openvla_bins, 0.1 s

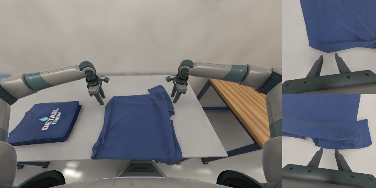R 242 34 697, 0 67 74, -1 -74 67, 50. L -280 45 687, 0 67 75, 9 74 -66, 50. Base. Head 0 48. Camera 1434, 0 -67 -75

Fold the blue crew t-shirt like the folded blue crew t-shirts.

128 128 128 128 128 128 101 128 128 128 128 128 129 101 128 128 128 128 128
